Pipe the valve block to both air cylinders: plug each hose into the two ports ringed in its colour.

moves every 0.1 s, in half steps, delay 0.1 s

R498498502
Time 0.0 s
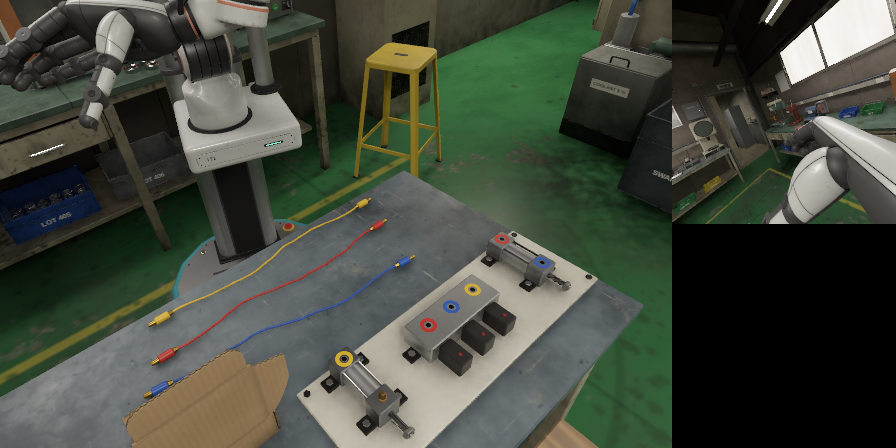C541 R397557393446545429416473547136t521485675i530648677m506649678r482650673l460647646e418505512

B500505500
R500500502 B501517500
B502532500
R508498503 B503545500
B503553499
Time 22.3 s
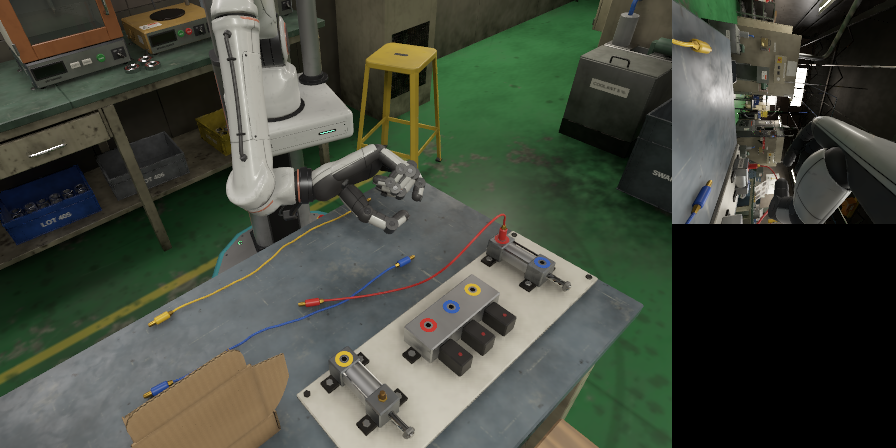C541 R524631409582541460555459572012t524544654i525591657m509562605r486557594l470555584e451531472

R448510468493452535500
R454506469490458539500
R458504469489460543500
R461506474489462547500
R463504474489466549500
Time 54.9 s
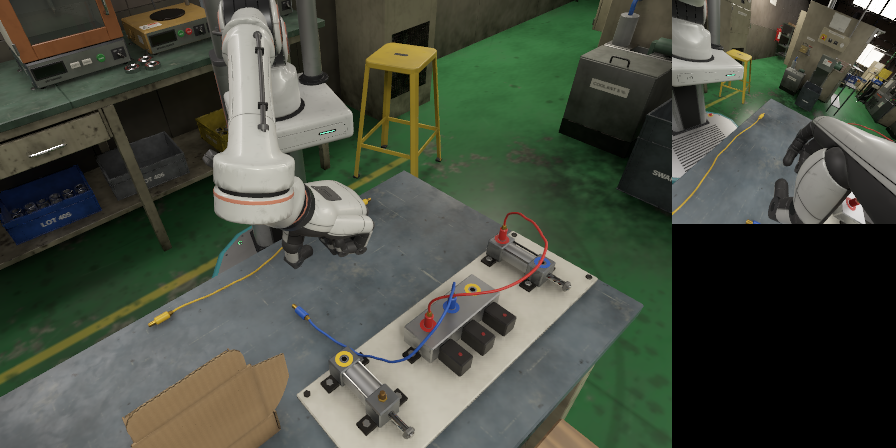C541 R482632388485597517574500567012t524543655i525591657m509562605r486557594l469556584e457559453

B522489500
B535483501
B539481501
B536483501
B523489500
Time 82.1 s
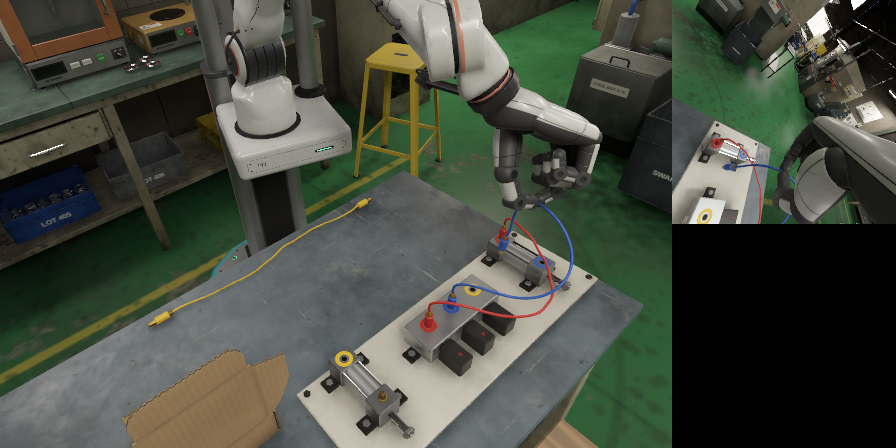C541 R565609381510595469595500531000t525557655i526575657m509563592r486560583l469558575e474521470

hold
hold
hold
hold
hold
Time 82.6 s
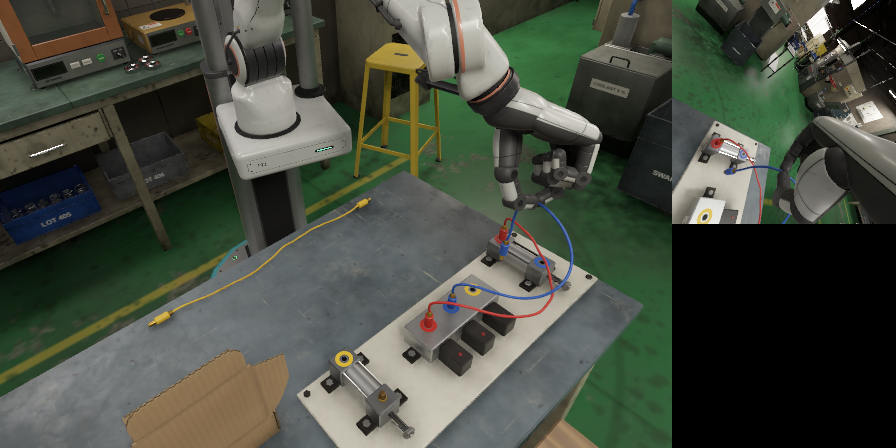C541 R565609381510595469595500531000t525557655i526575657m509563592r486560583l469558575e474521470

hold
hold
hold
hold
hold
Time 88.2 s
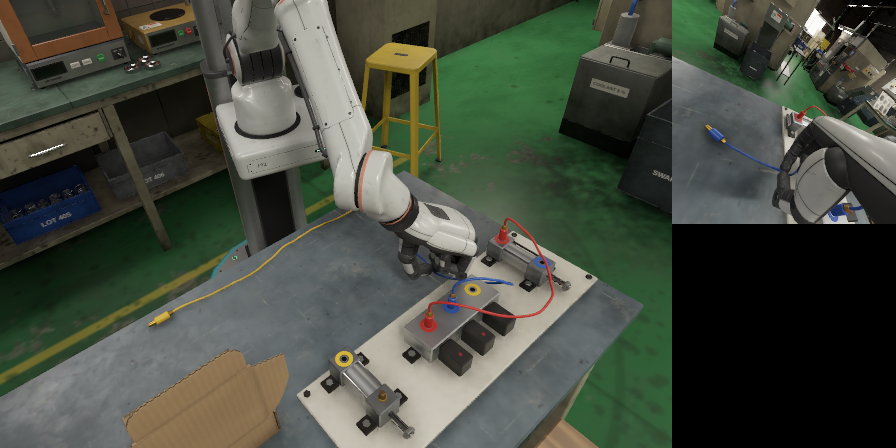C541 R532655394500600500596500528000t524555655i526576657m509562594r486560583l469558576e469530456

Rt500491500i498510500m499501506r500500505
Rr500500503l501498504
Rm500500503l501500502
Rm500500502
Rm500500502
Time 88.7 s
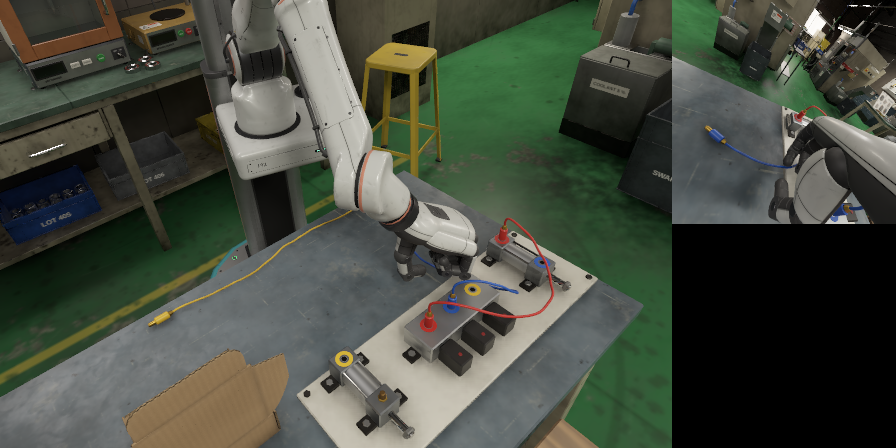C541 R532655394500600500596500528012t524543654i524590657m509562604r486557593l470555584e469530456

hold
hold
hold
R500496500
R500492500
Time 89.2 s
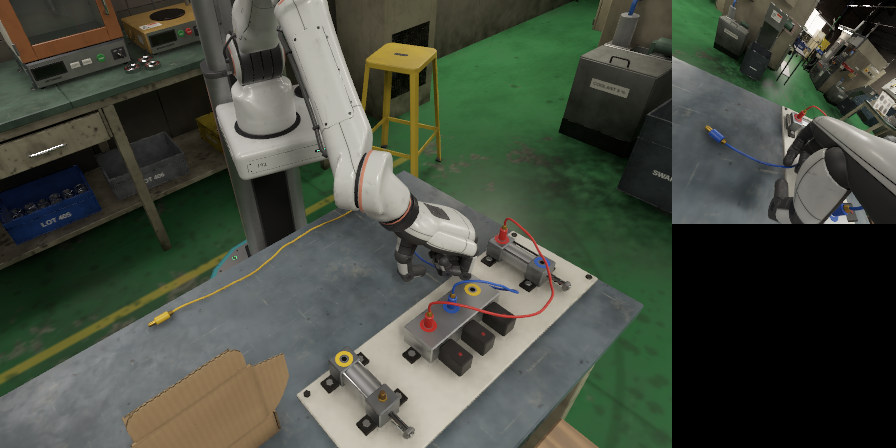C541 R532655394500600500596500528012t524543655i524591657m509562605r486557593l470556585e469530456

R497490504
R497486506
R497480508
R497472510
R496476512
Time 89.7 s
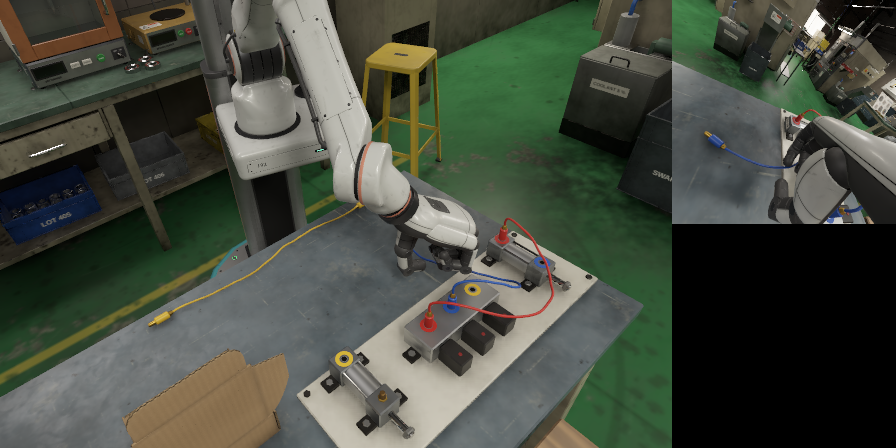C541 R532651394500600500596500528012t524543655i524591657m509562605r486557593l470556585e469528458

R497488508
hold
hold
hold
hold
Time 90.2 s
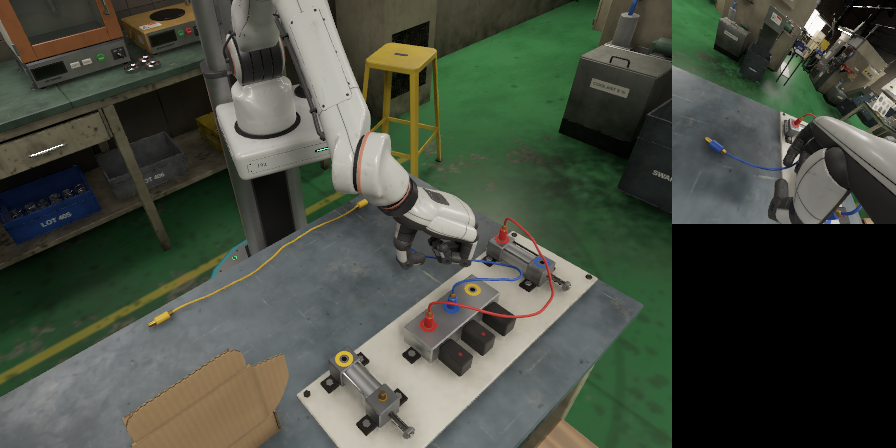C541 R532649395500600500596500528012t524543655i524591657m509562605r486557593l470556585e468526460

hold
R491500517506502501500
R485504534512502504500
R478510551521502507500
R472514565531502509500
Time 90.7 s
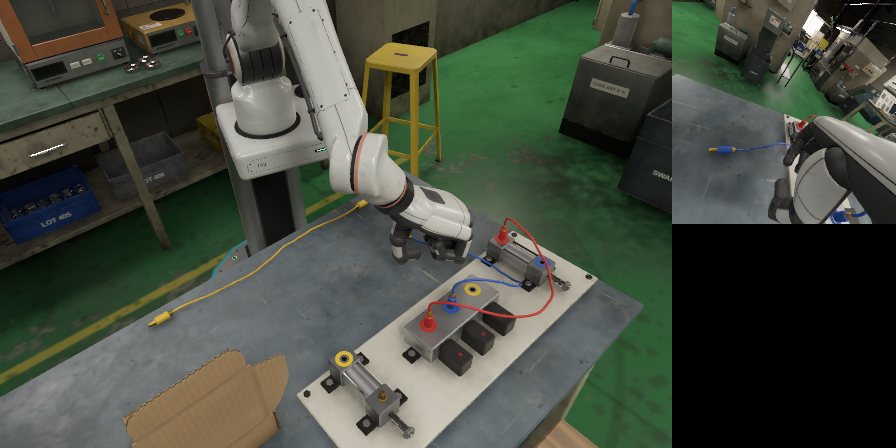C541 R530650401498600506596500527012t524543655i524591657m509562605r486557593l470556585e468526460

R469518572535502509500
R471516570531502509500
R477512555521502505500
R484506536512502504500
R491502521
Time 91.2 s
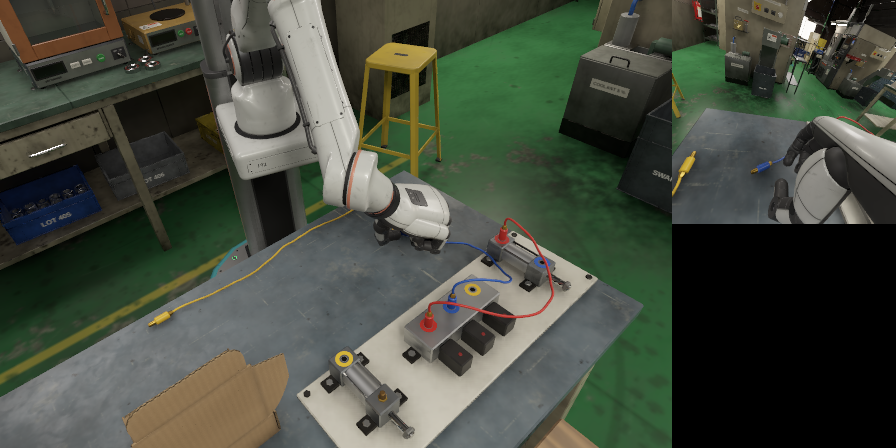C541 R523654419492595530597500525012t524543655i524591657m509562605r486557593l470556585e468527459

R495500509502500500500
hold
hold
hold
R502490502498494500500
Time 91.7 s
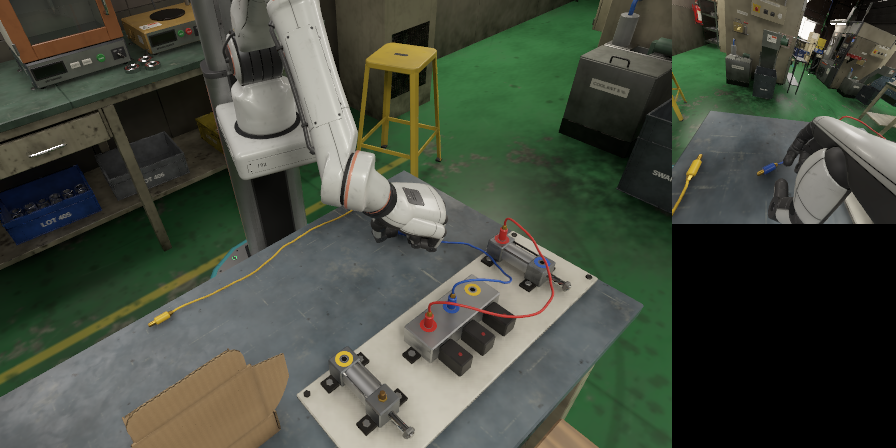C541 R522654421492595532597500525012t524543655i524591657m509562605r486557593l470556585e467527459

R503480505496486499500
R507474507494476497500
R511470510494468497500
R515466510492460497500
R518462513492454499500
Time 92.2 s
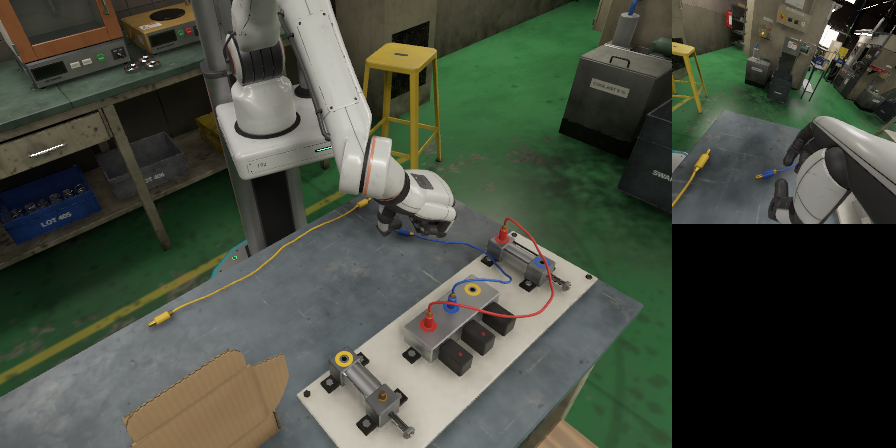C541 R524649422488596525590500545012t524543655i524591657m509562605r486557593l470556585e469526461

R520464515494452501500
R520472515496450501500
R514502514501450504500
R508530511507452509500
R505544509511458510500
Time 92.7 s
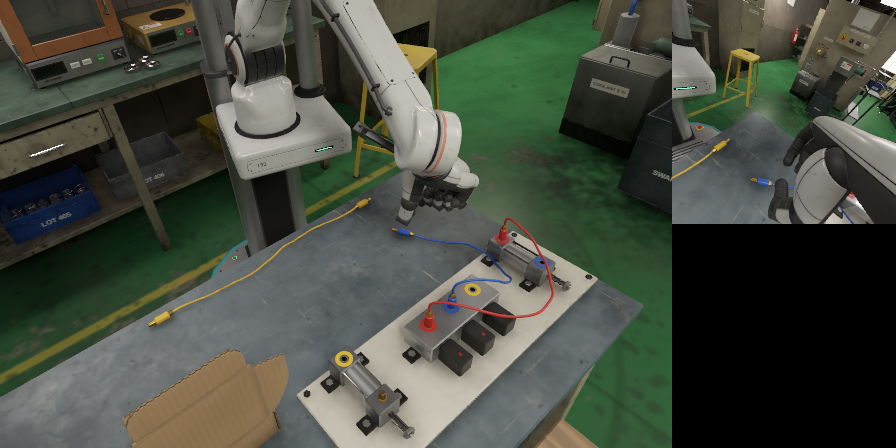C541 R528644424479597513560503580012t524543655i524591657m509562605r486557593l470556585e477528462

R499542506511468510500
R495536503507480507500
R495528503504490503500
R497514504
R498504502
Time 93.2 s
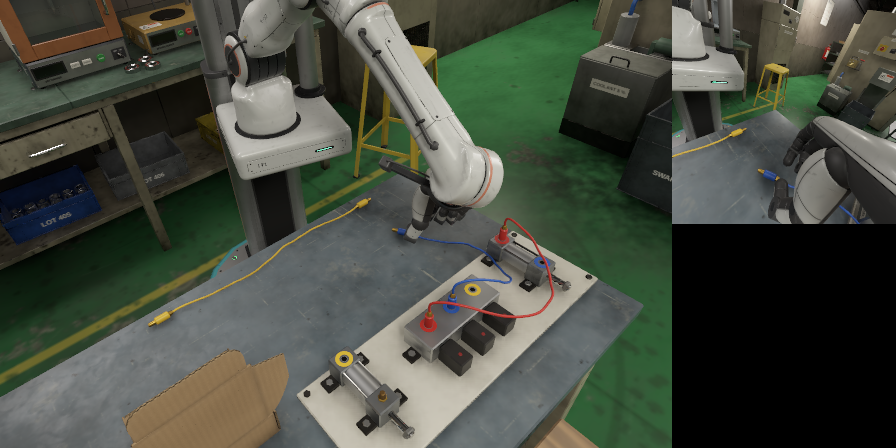C541 R528654425470595514541500591012t524543655i524591657m509562605r486557593l470556585e487540456

hold
hold
hold
R491514507
R486528512500502502500
R486530510
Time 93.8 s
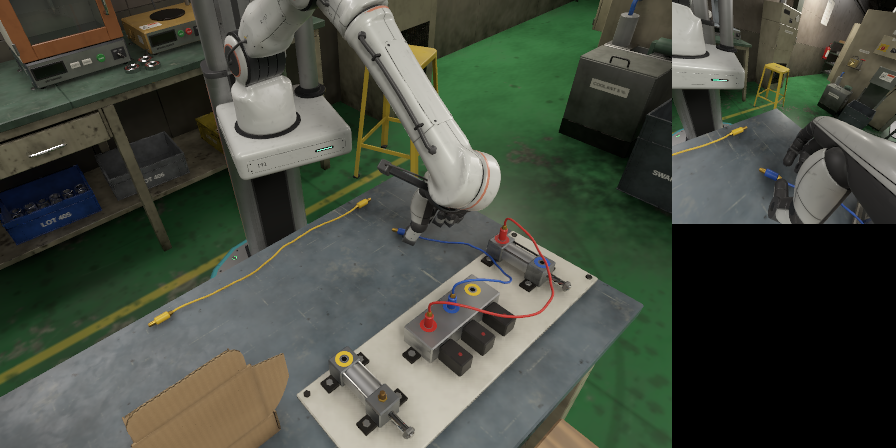C541 R527656426470594514541500591012t524543655i524591657m509562605r486557593l470556585e487541456

R489522506498502500500
R489516504
R493510503
R496504501
hold
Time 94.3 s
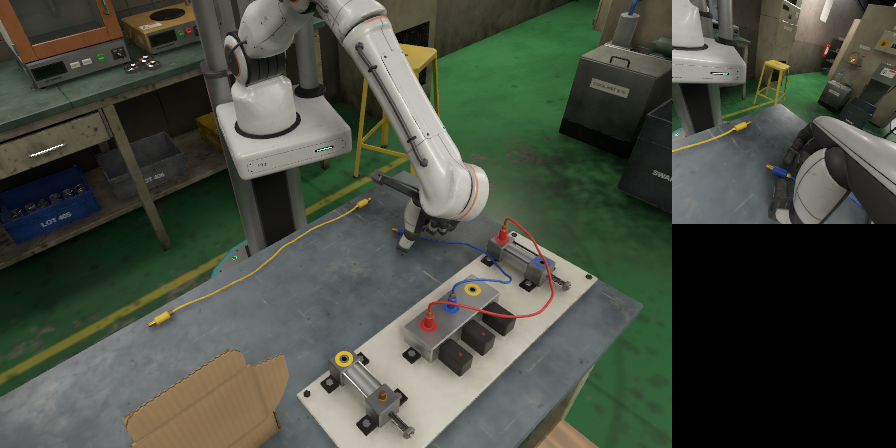C541 R525662428470594513542501591012t524543655i524591657m509562605r486557593l470556585e487542455

R498498502
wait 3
R498500502
R498502502
Ri500499500
R498502500
hold
hold
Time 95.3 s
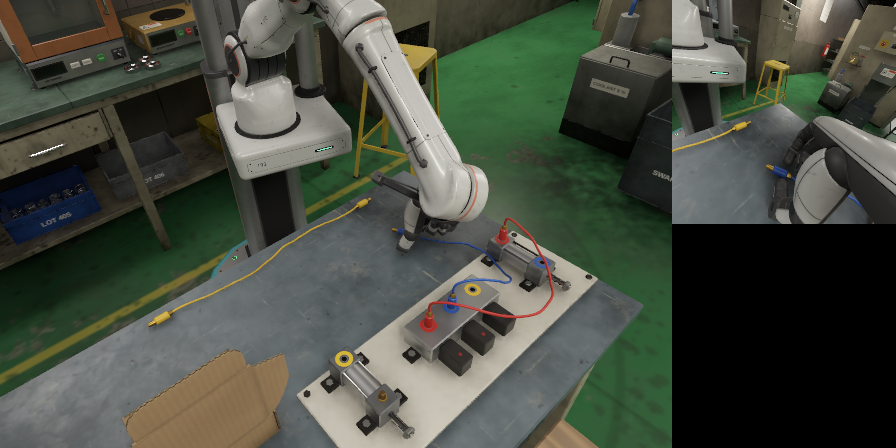C541 R525662428470594513542500591012t524543654i525590656m509562605r486557593l470556585e487542455

hold
R496500501t500505500i500495500
R496498501
Ri501495500
Rt500502500i501495500
Rt500502500i501495500
Rt500503500i500495500
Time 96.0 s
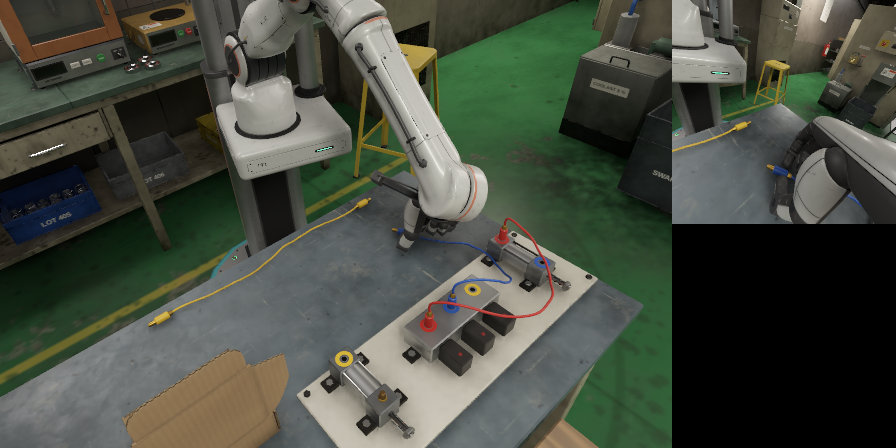C541 R525662428470594513542501591003t525548654i526583657m509562605r486557593l470556585e487542455

Rt500503500i500495500
Rt500499500i500499500
Rt500502498i500497498m500500499r500500499l500500499
Rt501506497i501494496m500499495r500500496l500500496
Rt501509496i502492495l501500496
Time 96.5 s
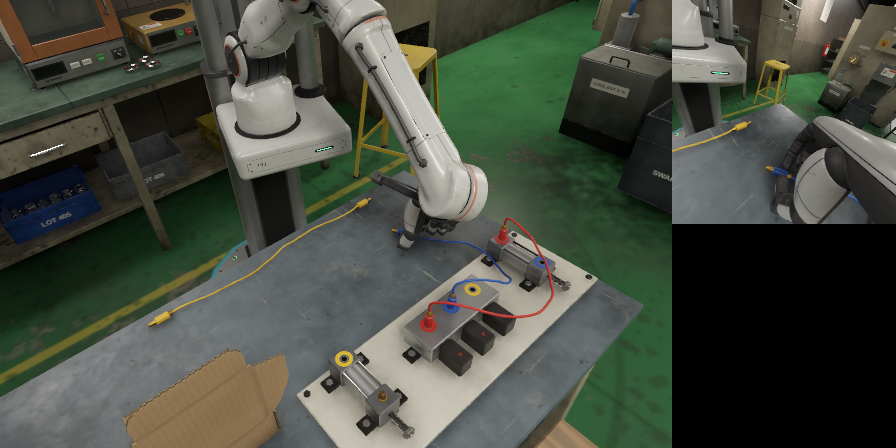C541 R525662428470594513542501591000t524550654i526580656m509562605r486557593l470556584e487541455

Rm500500495r500500496l501501496
Rt501509497i501492497m500500495r500500496l501501496
Rm500500496r500500496
Rm500500496r500501496l500501497
Rt501509496m500500496r499501496l500501497
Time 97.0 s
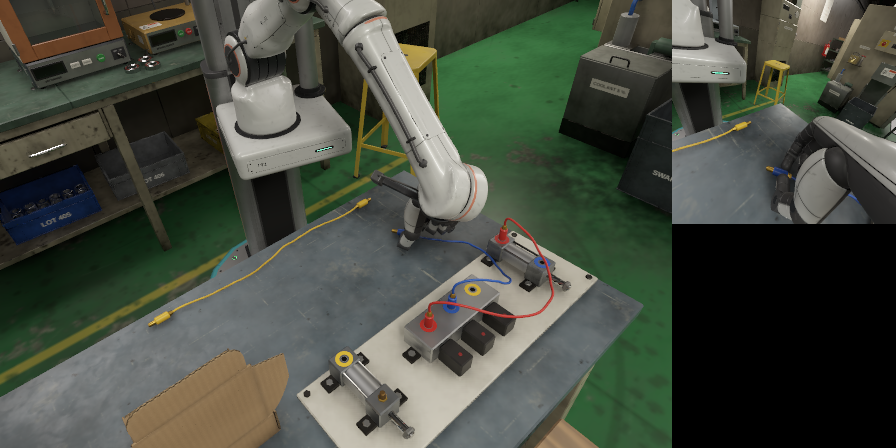C541 R525662428470594513542501591000t524551654i526579656m509561596r486557586l470557578e487541455

Rm500500496r499501496l500501497
Rm500501496r499501497l500501497
R498496502t502512495i502489495r500502498l500501498
R498484500t503520489i504481489m500502499r500502499
R498466500500500502500t504527485i505476484r500502499
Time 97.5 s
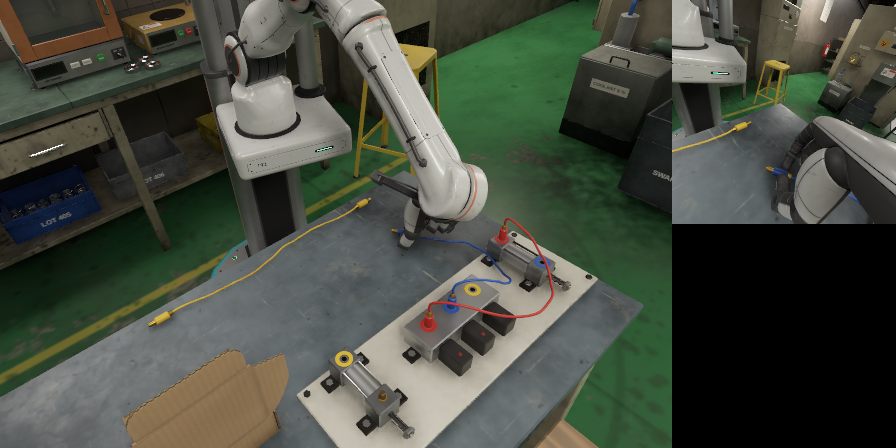C541 R525662428470594513542501591000t524551654i526578656m509562590r486559581l469559573e487541455

R498446502495500505500m500501499
R501432504488502512500t504528484i505475484
R503422507476504527500r499501499l500500499
R507422509468506538500
R509426509462508539500
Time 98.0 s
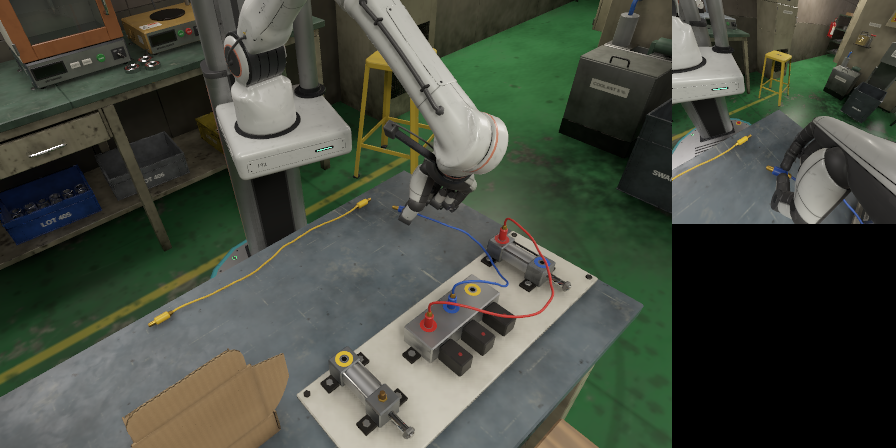C541 R525645428457590502542519589000t525552654i527578656m509564589r486561580l469559573e486533463

R509432505458510538500
R512438502456514534500
R516446498455516530500
R524452491452516525500
R528460486451518519500
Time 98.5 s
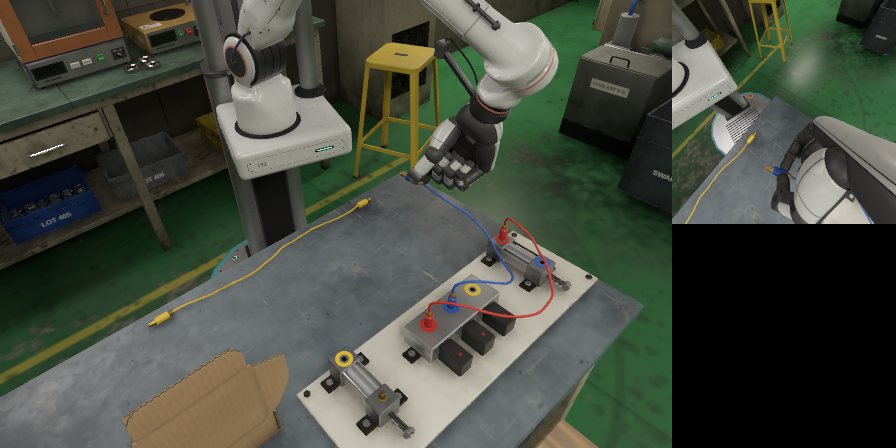C541 R527627426429567477539564566000t525552654i527578656m509564589r485561580l468559572e489525476

R533468481451520515500
R538478477450520513500
R540488474448520510500
R542494474448520506500
R543498472449520502500
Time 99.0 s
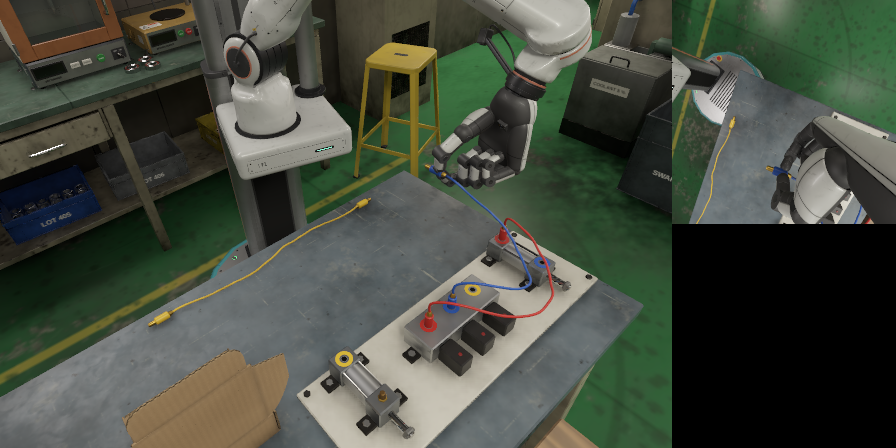C541 R537620419416542467537591520000t524552654i527578656m509564589r485561580l468559572e496528481

R541502472448520498500
R539502471448518496500
R541500470446518494500
R541500470447516490500
R539500471448514486500
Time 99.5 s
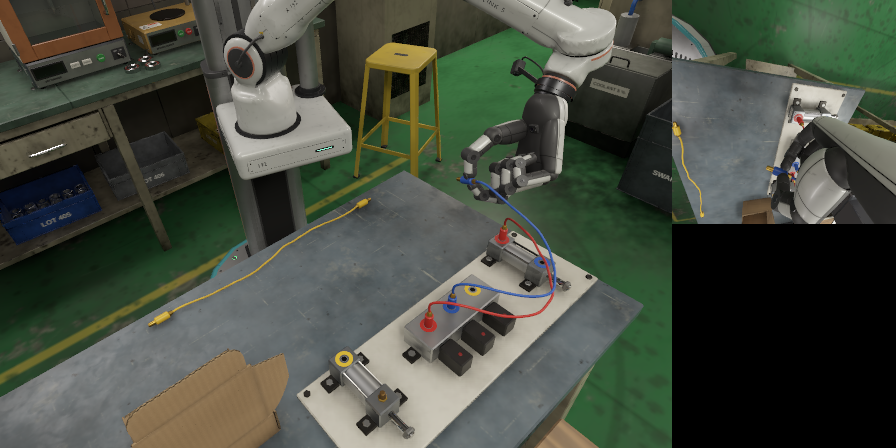C541 R549619411410528468539586466000t524552654i527578656m509564589r485561580l468559572e506537483

R539498469448512484500
R541498470450510482500
R543498468449508478500
R543498468449508476500
R546500466451506474500
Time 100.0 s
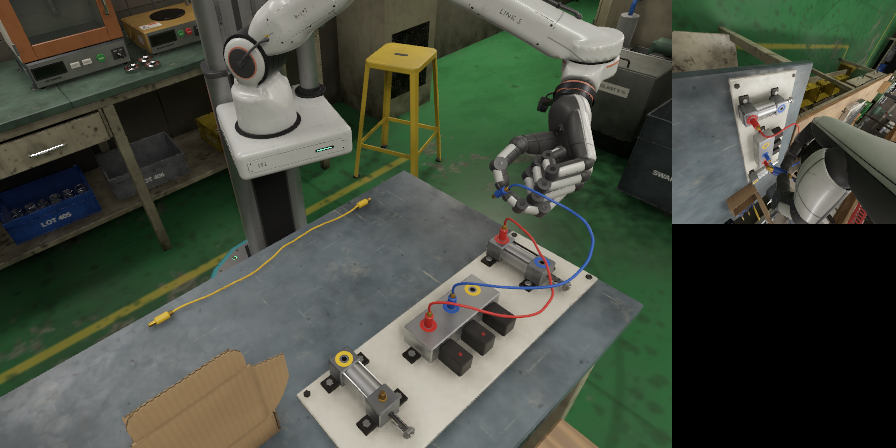C541 R561618402410528466544551426000t524552654i527578656m509564589r485561580l468559572e513544485

R548506465452504472500
R550522463450500472500
R548542465453498475500
R534562473470498483500
R517572482487498494500
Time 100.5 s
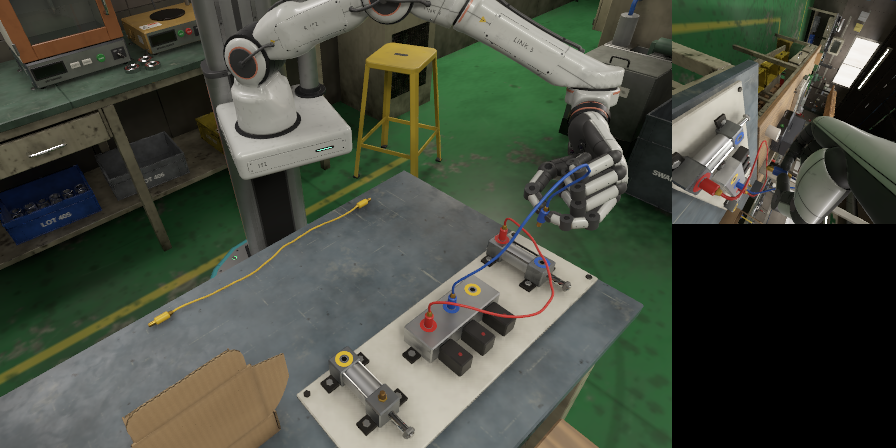C541 R575625392417533456548503412000t524552654i527578656m509564589r485561580l468559572e520556485

R503560492
R496542497498498500500
R496520501
R496506501500498500500t504524486i504478487m500501499r500501499
Rt504520489i503482490m500501497r500502497l500501498
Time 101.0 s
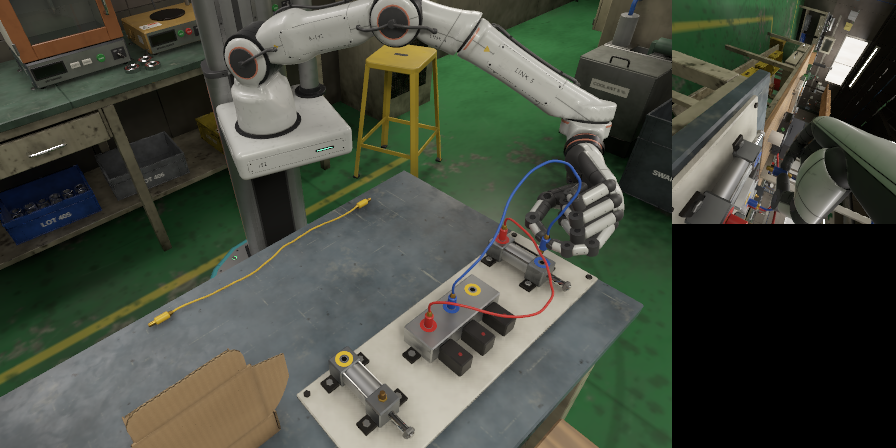C541 R577637391418533454549499413000t524552654i527578656m509564589r485561580l468559572e524567483

Rt503516492i502486493m500501497
Rt503514493i502489494
Rm500500501r500500501l501500501
hold
hold
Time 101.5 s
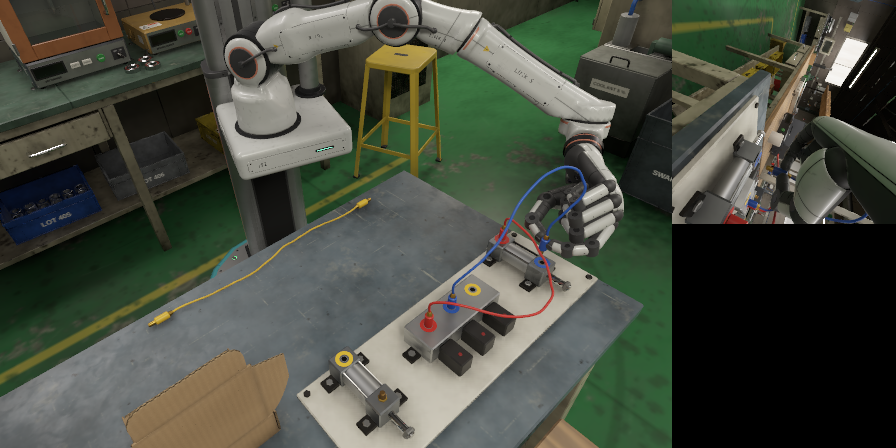C541 R577637391418533453549500413000t525552655i527578656m509565587r486562578l468560571e524567483

hold
R502502502498500500500
R504508503496500499500
R506512503494500499500
R504512503494500499500
R502510502
